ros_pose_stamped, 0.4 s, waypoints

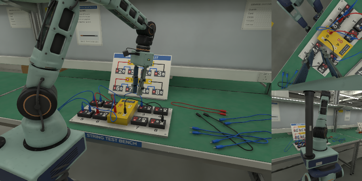R 403 -187 1045, -16 9 -98, 50 87 -1, 28. Base. Camera -326 -478 1357, 86 35 -37, 38 -93 -1
pose: {position: {x: 0.4032, y: -0.1873, z: 1.0448}, orientation: {x: -0.257, y: -0.962, z: -0.021, w: 0.088}}
gripper: {position: 0.0281}
base: {forward: 0.0000, left: 0.0000, turn_left: 0.000}

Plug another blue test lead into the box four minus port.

pose: {position: {x: 0.4035, y: -0.1875, z: 1.0446}, orientation: {x: -0.257, y: -0.962, z: -0.021, w: 0.088}}
base: {forward: 0.0040, left: -0.0664, turn_left: 0.002}
